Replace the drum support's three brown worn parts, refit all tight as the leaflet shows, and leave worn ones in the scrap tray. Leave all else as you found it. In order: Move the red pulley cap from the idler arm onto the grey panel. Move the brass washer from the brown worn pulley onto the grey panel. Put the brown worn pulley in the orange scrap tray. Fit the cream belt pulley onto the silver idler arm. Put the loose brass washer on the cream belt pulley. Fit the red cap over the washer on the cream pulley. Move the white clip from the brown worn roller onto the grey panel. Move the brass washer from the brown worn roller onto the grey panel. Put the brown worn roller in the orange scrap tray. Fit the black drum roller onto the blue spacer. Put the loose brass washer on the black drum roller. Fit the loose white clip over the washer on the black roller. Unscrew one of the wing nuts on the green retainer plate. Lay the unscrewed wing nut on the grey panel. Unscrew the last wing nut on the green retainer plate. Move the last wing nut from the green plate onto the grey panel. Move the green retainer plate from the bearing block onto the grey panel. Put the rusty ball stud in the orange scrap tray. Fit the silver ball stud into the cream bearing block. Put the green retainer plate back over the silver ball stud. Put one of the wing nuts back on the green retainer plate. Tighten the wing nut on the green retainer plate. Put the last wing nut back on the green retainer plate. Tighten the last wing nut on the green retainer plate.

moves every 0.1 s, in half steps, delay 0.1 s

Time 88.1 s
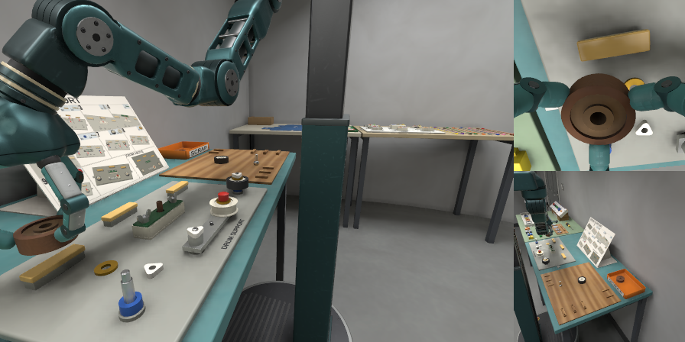C515 R436537317500600500580500560052t500465644i529517640m471517640e478490387

hold
hold
hold
Ri494495498m505496499
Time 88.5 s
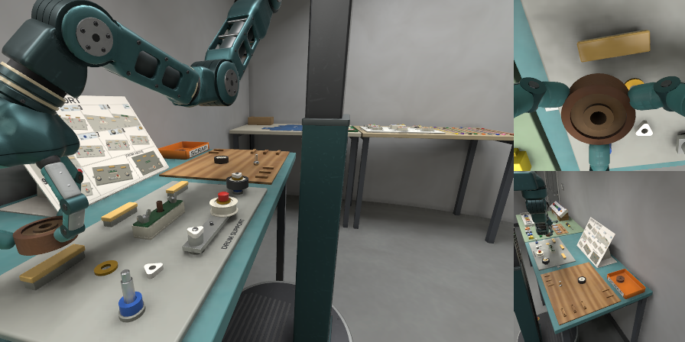C515 R435537318500600500580500560052t500465644i529517641m471517640e477490387

hold
hold
R497500513500502500500
R498500533500508500500
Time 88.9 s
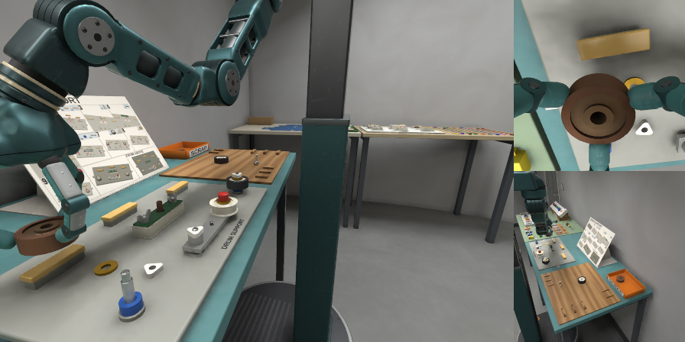C515 R436537318500600500580500560052t500465644i529517641m471517641e478490388

R497502563500514500500
R495502588500518500500
R492502607500522500500
R492502615500524500500
